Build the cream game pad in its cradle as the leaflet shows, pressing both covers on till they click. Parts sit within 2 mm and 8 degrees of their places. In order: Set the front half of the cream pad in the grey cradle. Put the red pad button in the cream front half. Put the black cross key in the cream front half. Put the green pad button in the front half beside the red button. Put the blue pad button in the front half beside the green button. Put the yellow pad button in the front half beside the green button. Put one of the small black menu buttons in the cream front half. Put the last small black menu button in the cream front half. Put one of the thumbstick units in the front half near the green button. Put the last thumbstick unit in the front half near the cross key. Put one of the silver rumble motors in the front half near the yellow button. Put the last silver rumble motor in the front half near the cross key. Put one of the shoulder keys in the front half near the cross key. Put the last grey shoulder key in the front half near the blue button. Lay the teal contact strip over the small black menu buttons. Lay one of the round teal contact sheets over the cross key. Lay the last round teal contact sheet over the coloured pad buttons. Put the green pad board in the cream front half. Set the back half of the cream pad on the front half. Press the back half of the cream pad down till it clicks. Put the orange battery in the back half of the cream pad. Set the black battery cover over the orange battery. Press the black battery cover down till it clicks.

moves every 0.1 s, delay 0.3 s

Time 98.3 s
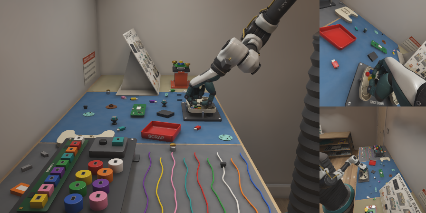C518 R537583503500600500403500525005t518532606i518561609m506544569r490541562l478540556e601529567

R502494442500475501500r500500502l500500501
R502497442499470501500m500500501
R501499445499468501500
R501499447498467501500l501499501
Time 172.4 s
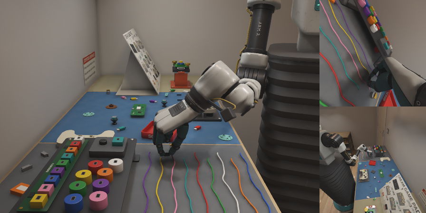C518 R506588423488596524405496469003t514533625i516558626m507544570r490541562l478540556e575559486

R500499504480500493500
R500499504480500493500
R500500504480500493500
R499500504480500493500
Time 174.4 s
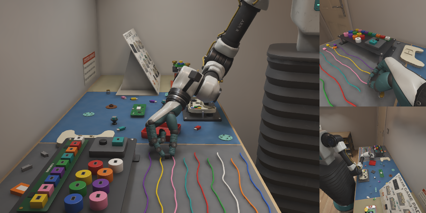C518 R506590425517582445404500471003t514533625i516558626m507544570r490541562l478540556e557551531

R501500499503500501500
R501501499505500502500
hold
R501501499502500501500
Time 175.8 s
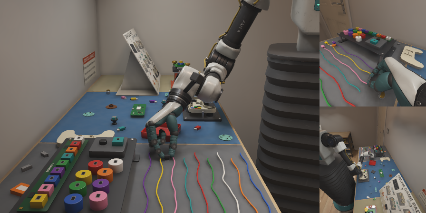C518 R505591424515585449404499471003t515534625i516559626m507544570r490541562l478540556e558553529

R501490500t500493499i499506499m500500502r500500502
R500486501t500498499l500500502
R501486503i500500499m500500502r500500502
R501489503t500502500
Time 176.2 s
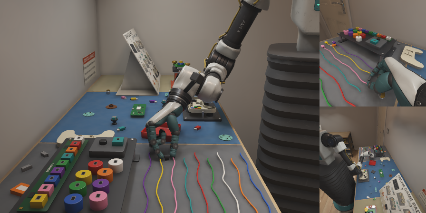C518 R505590424515585449404500471010t515529625i516563626m507544570r490541562l478540557e558553529

R501493501m499500502l501499501
Ri500500501r500499501
Rm500500501
R501498499501500500500
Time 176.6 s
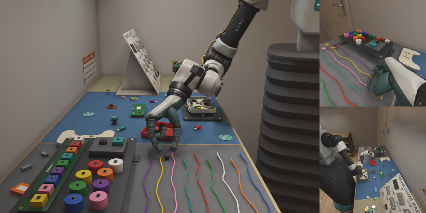C518 R505586425515585449404500471013t515527624i515566625m507544573r490541565l478540558e555551531

hold
hold
hold
R501491500
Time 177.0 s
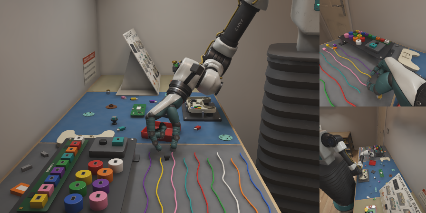C518 R505585425515585449404500471013t515527624i515566626m506544574r490540566l479539559e555551531

R501483500
R501480500
R501484499
R501489499
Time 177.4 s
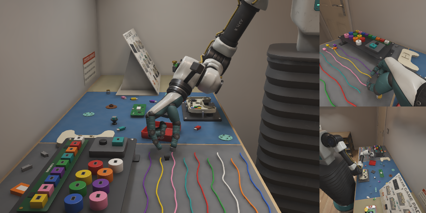C518 R506583425515585450404500472013t515527624i515566626m507544574r490540566l479539559e554551531

R501493499
R501496499
hold
hold
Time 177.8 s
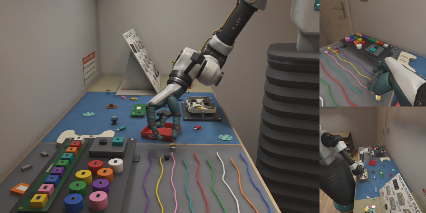C518 R506578425515585450404500472013t515527624i515566626m507544574r490540566l479539559e551548532

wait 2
Rt500496501i499506501
Rt500484502i499519502
Rt500471501i499531500
Rt501467498i501532497
Rt500475497
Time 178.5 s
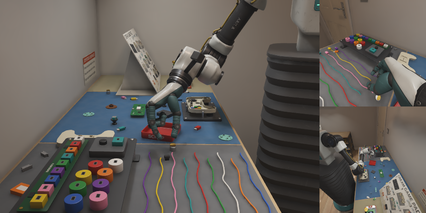C518 R506578425515585450404500471014t515527625i515567626m507544574r490540566l479539559e550548532

Rt500487497
hold
hold
R500502498499489504500
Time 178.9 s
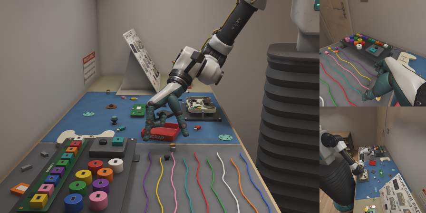C518 R506578425515585450404500471065t515493624i515602625m507544574r490540566l479539559e550548532

R499506496498478508500
R498508496499472511500
R498506496500471512500
R499504496501471512500
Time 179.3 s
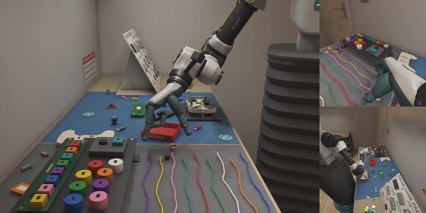C518 R506578425516585450405498468071t515488623i516604624m507544574r490540566l479539559e549547533

R500504496502471512500
R500504496503471512500
R500504495504471513500
R500503495505471514500
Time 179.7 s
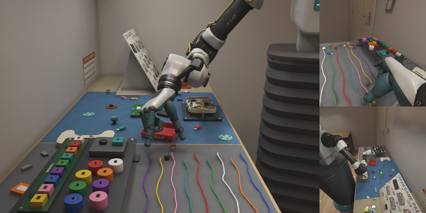C518 R505581424521588457426485435071t515488623i516604624m507544574r490540566l479539559e541540536

R501504496507472514500
R501504496508472514500
R502504495509472514500
R502505495509472514500
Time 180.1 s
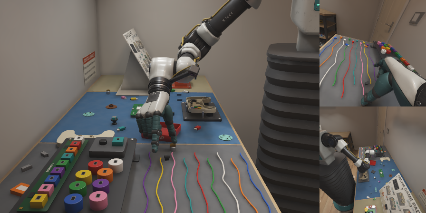C518 R505584423520593469459479411071t515488623i516604624m507544574r490540566l479539559e535536533

R502507495510475514500
R501508496508481511500
R501509497505489507500t500505501i499495501
R501507499502495503500t500512501i499488501
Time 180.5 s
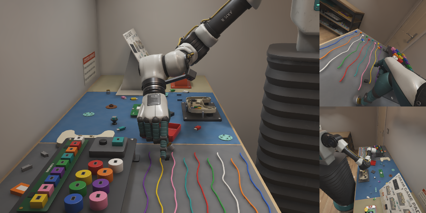C518 R504586422510599486497486401071t515488623i516604624m507544574r490540566l479539559e532538525

R501503500t500514501i500488500
Rt500512498
Rt500510492i500492489
Rt501513484i501488482
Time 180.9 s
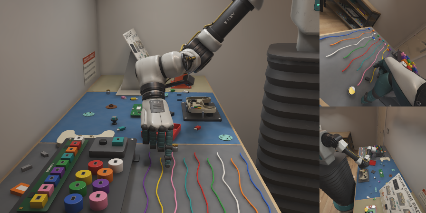C518 R504590421501600495517495402062t515493624i515597626m507544574r490540566l479539559e535542517

Rt501510485i501490484
Rt501511490i501491492
Rt501511496i501490498
Ri502488500
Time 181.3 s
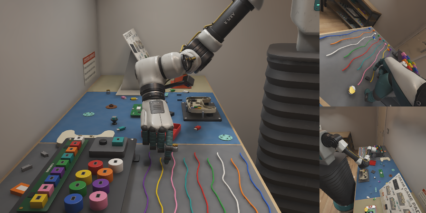C518 R504590421501600495517495402037t516510617i515581616m507544574r490540566l479539559e535542517

Rt501509499i501489500
Ri501495500
Rt500505500i500496500
Rt500501500i501498499
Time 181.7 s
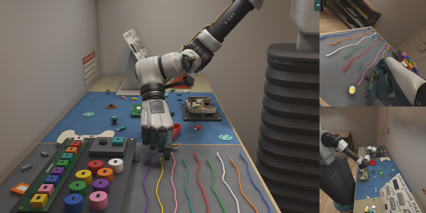C518 R504590421501600495517495402018t517524607i517569608m507544574r490540566l479539559e535542517

Rt500503498i502490496m500500498r500500498l500500499
Rt500502500i500499500m499500500r500500501l500500501
Rt500504498i500496499m500500499r500501500l501500500
Rt500501501i499505502m500500501r500500501l500500501
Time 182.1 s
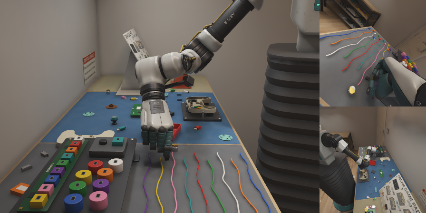C518 R504590421501600495517495402008t517530607i518562608m507544574r490540566l479539559e535542517

Ri499503501
hold
hold
hold
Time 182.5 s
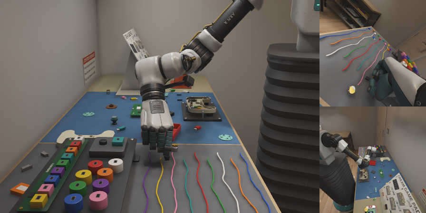C518 R504590421501600495517495402002t517534605i519558607m506544573r490540566l479539559e535542517

hold
R502498500
hold
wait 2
R504503501500499500500
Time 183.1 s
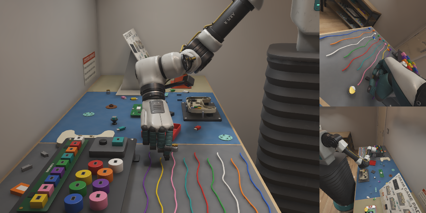C518 R504590421501600495517494402005t517533606i518561608m506544574r490540566l478539560e535542517

R507507501501498500500
R507509501
R504506500
R502503500
R501501500
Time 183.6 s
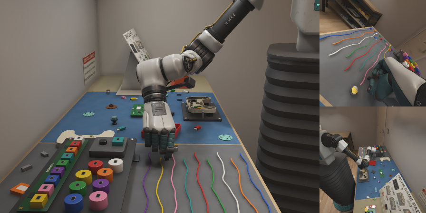C518 R505592421501600495518495402005t517533606i518561608m506544574r490540566l478539560e536543517

hold
hold
Rt500505500i500495500
hold
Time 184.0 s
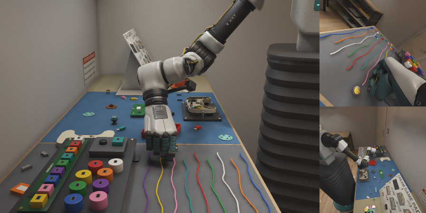C518 R506594421501600496518495402005t517533606i518561608m506544574r490540566l478539560e537544517

hold
Ri500495500
Rt500498499i500499499
Ri500499499m500500498r500500498l501500498
Rt500501499i500498499
